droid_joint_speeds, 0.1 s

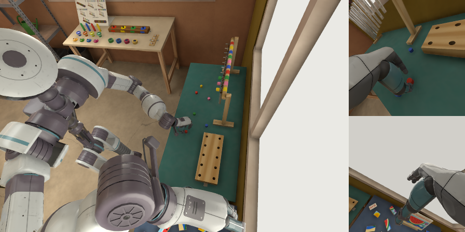R joints 112 49 -66 95 -105 96 -138, 710 -264 745, 0 0 -100, 100 0 0, 119, tips 21 -14 152, 30 130 154, 6 130 155. L joints 8 39 -29 119 -4 -95 86, 482 305 44, 0 1 -100, -64 -77 0, 20, tips 21 -30 154, 23 -86 155, 9 -54 93. Torso joints 561. Base. Camera 717 -313 1253, -24 50 -83, 96 26 -13

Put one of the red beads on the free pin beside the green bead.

[-0.02, 0.00, -0.01, -0.01, 0.00, -0.01, -0.01, 0.00, 0.000, 0.000, 0.000, 0.000, 0.000, 0.000, 0.000, 0.000, 0.000, -0.06, 0.01, -0.06, -0.09, -0.04, 0.12, 0.08, 0.90, 0.000, -0.020, 0.000, 0.000, 0.020, 0.000, 0.000, 0.000, 0.000, 0.003, 0.000, 0.000, 0.00]
